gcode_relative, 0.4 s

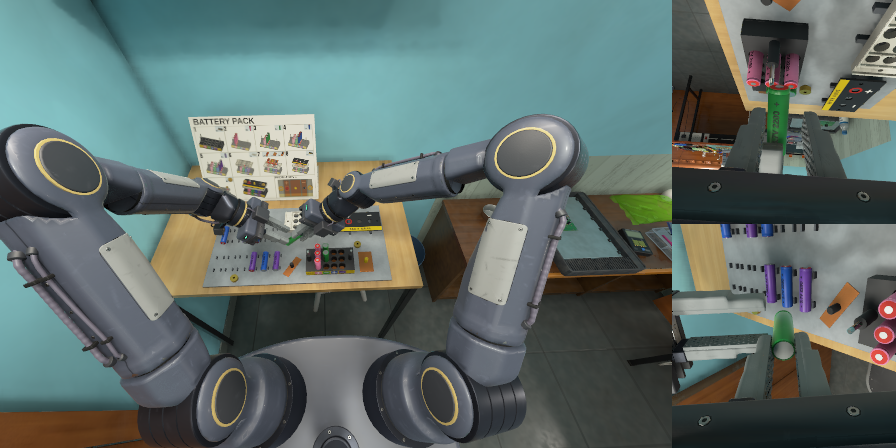R 428 86 165, -3 67 -74, 6 -74 -67, 17. L 436 130 157, 0 -70 -71, 100 0 1, 29. Base. Camera 46 -2 742, 58 -2 -81, -3 -100 0

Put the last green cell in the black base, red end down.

T1 G91 G1 X-16.2 Y-31.2 Z-5.5 A-18.4 B-4.6 C18.7 S0.0
T2 G91 G1 X25.1 Y72.3 Z-23.1 A11.8 B-7.4 C-24.6 S25.5
